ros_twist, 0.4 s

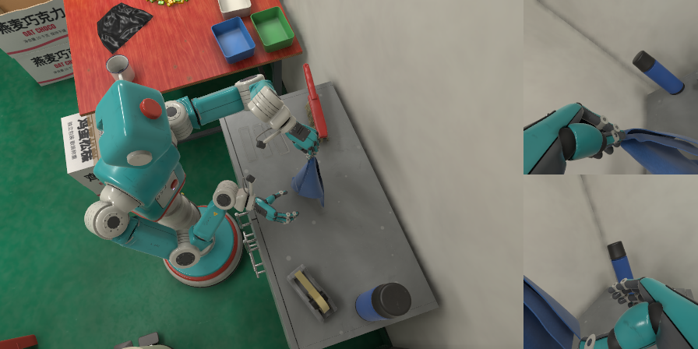R 411 101 1003, 62 74 -26, 78 -62 9, 54, tips 10 -1 82, 14 63 83, 3 63 83, -8 63 80, -19 64 70. L 417 190 1118, 34 -3 -94, -94 8 -34, 0, tips 9 -31 82, 14 -29 82, 3 -29 83, -8 -29 80, -18 -30 72. Camera 523 -181 1908, -22 33 -92, 89 46 -5

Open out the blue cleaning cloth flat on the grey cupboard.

right_twist: {linear: {x: 0.000, y: 0.000, z: 0.000}, angular: {x: 0.00, y: 0.00, z: 0.00}}
right_gripper: {position: 0.054}
right_thumb: {thumb_x: 0.000, thumb_y: 0.000, thumb_z: 0.000}
right_index: {index_x: 0.000, index_y: 0.000, index_z: 0.000}
right_middle: {middle_x: 0.000, middle_y: 0.000, middle_z: 0.000}
right_ring: {ring_x: 0.000, ring_y: 0.000, ring_z: 0.000}
right_little: {little_x: 0.000, little_y: 0.000, little_z: 0.000}
left_twist: {linear: {x: -0.003, y: 0.002, z: 0.001}, angular: {x: 0.00, y: 0.00, z: 0.00}}
left_gripper: {position: 0.000}
left_thumb: {thumb_x: 0.000, thumb_y: 0.000, thumb_z: 0.000}
left_index: {index_x: 0.000, index_y: 0.000, index_z: 0.000}
left_middle: {middle_x: 0.000, middle_y: 0.000, middle_z: 0.000}
left_ring: {ring_x: 0.000, ring_y: 0.000, ring_z: 0.000}
left_little: {little_x: 0.000, little_y: 0.000, little_z: 0.000}
